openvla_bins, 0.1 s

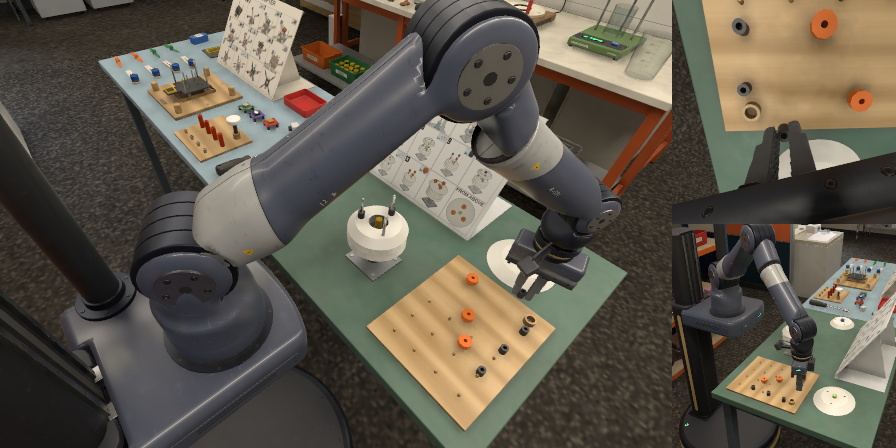R 356 125 693, -2 70 72, -81 -43 39, 13. Base. Camera 644, 2 -69 -72

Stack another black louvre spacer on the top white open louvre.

116 117 125 128 128 128 21 128 128 128
